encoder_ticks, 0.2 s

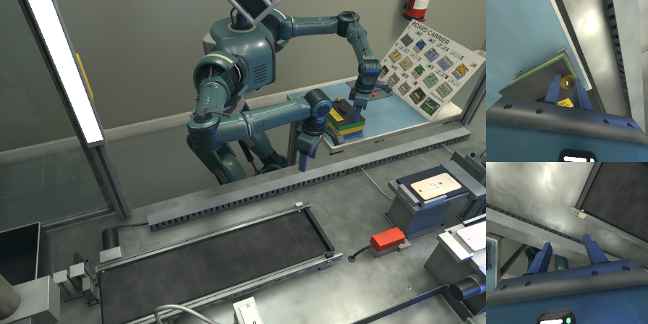R joints 111 69 -100 113 -80 96 51, 401 -323 160, 0 -1 -100, -14 -99 1, 60. L joints 95 27 -99 92 95 -83 -110, 478 90 73, -1 0 -100, 9 -100 0, 24. Torso joints 341. Base. Camera 555 -1099 894, -31 65 -69, 90 43 -1
3308,2835,911,3329,1141,3144,2632,60,3133,2352,923,3096,3127,1098,797,24,341,0,0,2048

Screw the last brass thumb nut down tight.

3308,2834,912,3327,1141,3145,2631,60,3130,2354,928,3097,3120,1100,467,21,341,0,0,2048
